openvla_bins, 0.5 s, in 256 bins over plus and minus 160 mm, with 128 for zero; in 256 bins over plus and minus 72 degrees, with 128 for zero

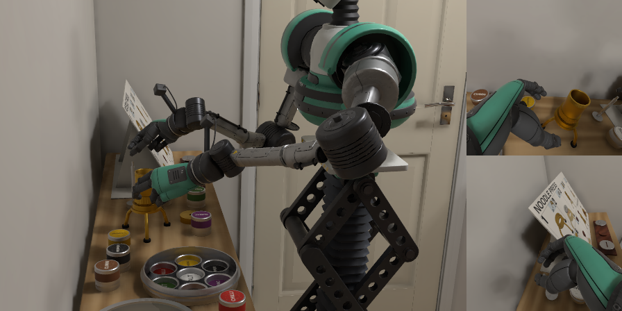R -261 -16 1624, -75 66 10, -14 -29 95, 18, tips 15 30 125, 24 63 125, 6 63 126, -10 40 66, -21 39 60. L -169 81 1409, -29 42 86, 94 -5 35, 81, tips 15 2 125, 24 -95 126, 6 -95 125, -10 -40 66, -21 -39 60. Base. Camera 633, 2 -96 -30

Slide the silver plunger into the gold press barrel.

128 128 128 128 128 128 47 128 128 128 128 128 128 128 128 128 128 128 128 128 128 128 126 136 136 140 116 123 217 128 128 128 128 128 128 128 128 128 128 128 128 128 128 128 128 128 128
